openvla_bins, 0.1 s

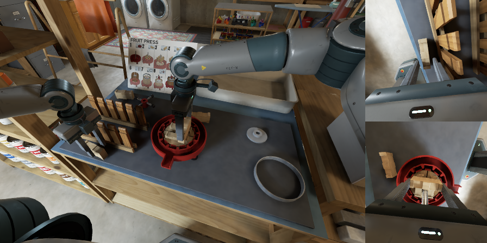R 7 21 606, 0 69 72, -30 69 -66, 99. L -341 106 612, 0 69 72, 44 -65 62, 46. Base. Head 17 46. Camera 583, 0 -69 -72

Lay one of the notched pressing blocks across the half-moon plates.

128 128 128 128 128 128 178 128 129 129 128 128 128 92 128 128 128 128 128
